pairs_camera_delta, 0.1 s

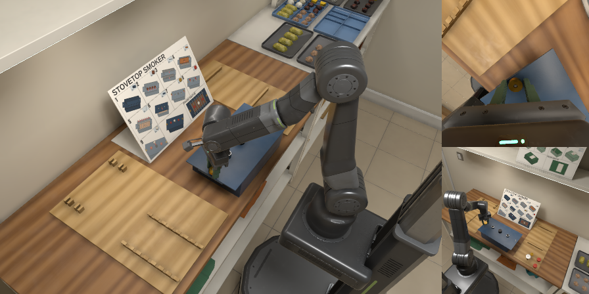R -26 75 1174, -7 66 75, -40 -70 59, 36. Base. Camera 1036, 7 -66 -75

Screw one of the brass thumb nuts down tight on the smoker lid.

position x=+0 y=+0 z=+0 rotation rx=+1.8 ry=-17.7 rz=-20.3 | base forward=+0 left=+0 turn_left=+0.0
